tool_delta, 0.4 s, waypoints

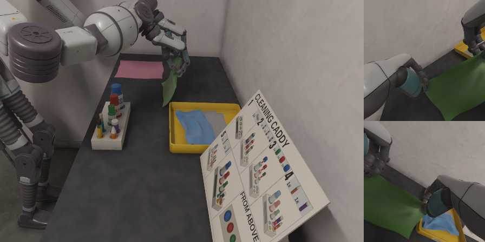R 1 444 1091, 14 99 1, 99 -14 2, 0, tips 21 54 151, 29 71 153, 6 70 152. L 4 441 1286, 15 99 1, -99 15 -3, 0, tips 25 -50 150, 30 -69 153, 5 -55 151. Base. Camera 611, 3 54 84, 100 -6 0

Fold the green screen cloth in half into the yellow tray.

R499524465495500500500t504524489i500483493m500496498 L501475465503500500500t500481492i500513495m501504497 B500500500
